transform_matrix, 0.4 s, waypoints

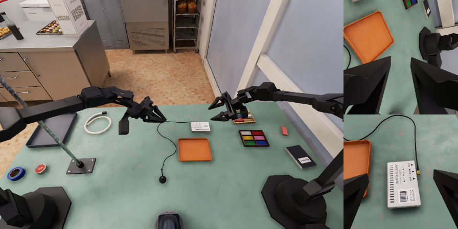R 430 -224 117, 6 76 -65, 100 -6 1, 66. L 318 13 209, -14 -82 -56, -44 -45 77, 20. Head -3 47. Camera -80 -4 668, 68 -3 -73, -5 -100 0
right matrix: 0.032 0.998 0.058 0.430 0.652 -0.064 0.756 -0.224 0.758 0.013 -0.652 0.117; gripper: 0.066
left matrix: 0.886 -0.442 -0.144 0.318 -0.359 -0.453 -0.816 0.013 0.295 0.774 -0.560 0.209; gripper: 0.020
head: -0.051 0.819

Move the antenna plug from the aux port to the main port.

done
